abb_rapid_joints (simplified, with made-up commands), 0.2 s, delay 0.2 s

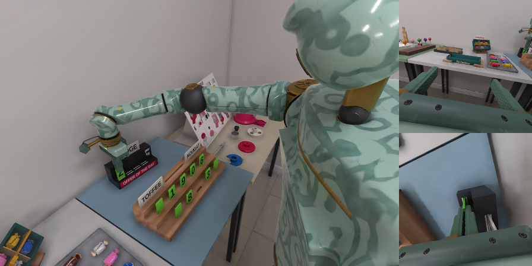R joints 96 20 -95 40 -117 94 -67, 684 -250 81, -1 0 -100, 86 -52 -1, 3. L joints -6 88 -76 121 45 103 107, 277 376 82, 97 -22 -7, -23 -97 -13, 110. Torso joints 202. Base. Camera 298 301 645, 13 -82 -56, -99 -16 0
T_ROB_R: MoveAbsJ [96.4,20.1,-95.4,40.3,-116.8,94.5,-66.9], v10, fine, tool0;
T_ROB_R: g_MoveTo 2.5;
T_ROB_L: MoveAbsJ [-6.4,87.9,-75.7,120.8,45.4,102.9,106.7], v10, fine, tool0;
T_ROB_L: g_MoveTo 110.0;
Set_torso [202.4];
Set_base [0.0,0.0,0.0];

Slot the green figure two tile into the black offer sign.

T_ROB_R: MoveAbsJ [95.2,19.0,-95.3,37.8,-116.6,93.3,-67.7], v50, fine, tool0;
T_ROB_R: g_MoveTo 0.0;
T_ROB_L: MoveAbsJ [-6.3,87.9,-75.7,120.8,45.5,102.7,106.8], v10, fine, tool0;
Set_base [-0.1,-0.2,0.0];
